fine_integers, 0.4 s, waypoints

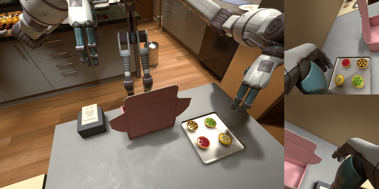R 674 -165 389, 0 0 -100, 100 0 0, 119, tips 21 -14 152, 30 130 154, 6 130 155. L 825 363 200, 0 1 -100, -74 68 1, 83, tips 22 -6 153, 30 -109 155, 6 -110 154. Base. Camera 1130 -43 610, -69 5 -72, 13 99 -6
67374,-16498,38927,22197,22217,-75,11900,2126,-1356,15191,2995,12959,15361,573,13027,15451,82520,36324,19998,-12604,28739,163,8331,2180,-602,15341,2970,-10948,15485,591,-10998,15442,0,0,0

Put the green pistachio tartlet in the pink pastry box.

67332,-16530,38918,22228,22211,-7,11900,2124,-1353,15192,2996,12954,15362,572,13022,15453,82009,32357,11998,-12512,28752,142,7515,2182,-1116,15356,2973,-10603,15479,590,-10466,15446,-7,28,0
